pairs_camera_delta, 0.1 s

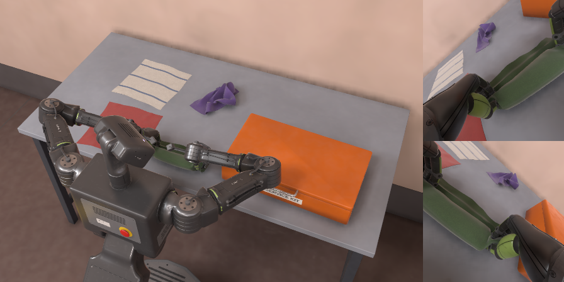R -53 99 1993, -4 67 74, 31 -69 65, 0, tips 16 36 125, 21 52 126, 2 48 126, -12 47 121, -27 86 110. L -243 37 2055, 7 71 70, -51 63 -59, 0, tips 20 -42 122, 19 -59 125, 3 -50 126, -12 -48 122, -28 -50 109. Base. Camera 1562, -2 -67 -74

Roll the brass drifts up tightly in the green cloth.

R: position x=+0 y=+0 z=+1 thumb thumb_x=+5 thumb_y=+40 thumb_z=-21 index index_x=-2 index_y=-24 index_z=-12 middle middle_x=+3 middle_y=-11 middle_z=-7 ring ring_x=+0 ring_y=+0 ring_z=+0 little little_x=+0 little_y=-1 little_z=+0 | L: position x=+1 y=+0 z=+1 rotation rx=+0.0 ry=-0.1 rz=+0.0 thumb thumb_x=+1 thumb_y=-31 thumb_z=-17 index index_x=+1 index_y=+18 index_z=-7 middle middle_x=+2 middle_y=+13 middle_z=-8 ring ring_x=+0 ring_y=-1 ring_z=+0 little little_x=+0 little_y=-1 little_z=+0 | base forward=+0 left=+0 turn_left=+0.0
